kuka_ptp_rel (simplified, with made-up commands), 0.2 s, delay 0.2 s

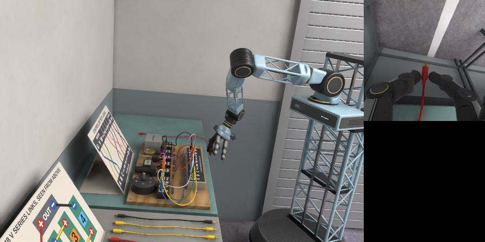R joints 8 77 -42 122 -47 -65 -48, 515 -352 758, 50 -2 -86, 13 99 6, 13, tips 0 -19 176, 30 124 157, 0 18 178, -30 124 157. Torso joints 626. Base. Camera 1511 1387 1612, -39 -86 -32, -92 38 8

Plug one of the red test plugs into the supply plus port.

PTP_REL {A1 -0.35, A2 -1.44, A3 -0.81, A4 2.13, A5 -0.94, A6 -0.41, A7 -0.48}
GRIP(0.0)
SET_thumb({thumb_x 0.0, thumb_y 5.0, thumb_z -3.2})
SET_index({index_x 0.0, index_y -1.0, index_z 1.1})
SET_middle({middle_x 0.0, middle_y -10.0, middle_z -5.1})
SET_ring({ring_x 0.0, ring_y -2.3, ring_z 2.1})
